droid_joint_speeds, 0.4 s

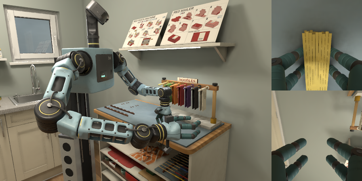R joints 18 56 -38 93 1 22 -37, 587 -212 1092, 75 66 0, -66 75 0, 36, tips 18 -26 131, 19 26 131, -19 26 131, -19 -26 131. L joints 19 35 -37 104 39 -97 8, 418 203 907, 0 0 -100, -86 51 0, 38, tips 19 27 131, 19 -27 131, -19 -27 131, -19 27 131. Torso joints 841. Base. Camera 584 -904 1368, -30 93 -20, 95 30 -2

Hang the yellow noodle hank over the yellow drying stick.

[0.00, 0.00, 0.00, 0.00, 0.00, 0.00, 0.00, 0.68, 0.000, 0.000, 0.000, 0.000, 0.000, 0.000, 0.000, 0.000, 0.000, 0.000, 0.000, 0.000, -0.03, 0.08, 0.08, 0.21, 0.03, -0.02, 0.05, 0.82, 0.000, -0.005, -0.002, 0.000, 0.005, -0.002, 0.000, 0.005, -0.002, 0.000, -0.005, -0.002, 0.000, 0.000, 0.000, 0.000]
